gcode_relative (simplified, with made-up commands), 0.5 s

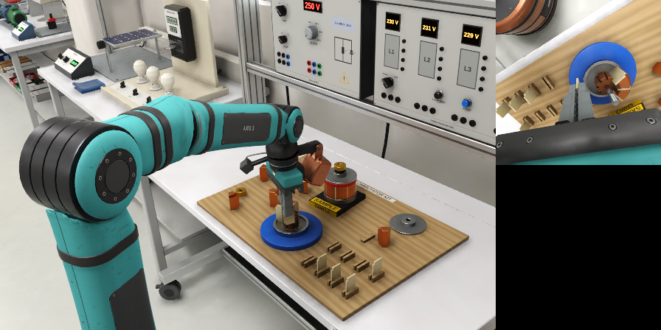R 507 294 118, 1 -1 -100, 11 99 -1, 2. Camera 30 -612 796, 35 81 -47, 90 -44 -9

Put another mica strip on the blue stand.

G91 G1 X2.9 Y33.6 Z-0.7 A-0.5 B0.2 C-3.8 S0.3
